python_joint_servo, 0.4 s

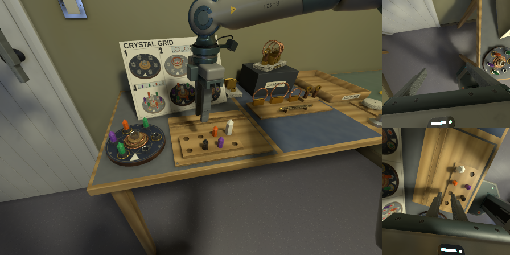R joints 135 29 -121 106 -54 76 -38, 545 -141 89, 1 0 -100, -99 -16 -1, 30. L joints 135 41 -121 68 -60 104 -158, 639 404 214, 0 0 -100, 0 -100 0, 128. Torso joints 459. Base. Head -12 38. Camera 139 -18 369, 77 -17 -62, -21 -98 0
right.servo_j([2.358, 0.502, -2.112, 1.842, -0.942, 1.327, -0.659])
right.gripper.move(0.030)
left.servo_j([2.360, 0.708, -2.104, 1.179, -1.047, 1.813, -2.766])
left.gripper.move(0.128)
torso.move(0.459)
base.move(0.000, 0.000, 0.000)
head.move(-0.215, 0.662)

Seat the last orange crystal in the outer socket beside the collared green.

right.servo_j([2.388, 0.602, -2.180, 1.946, -0.980, 1.296, -0.578])
left.servo_j([2.359, 0.707, -2.105, 1.179, -1.048, 1.813, -2.766])
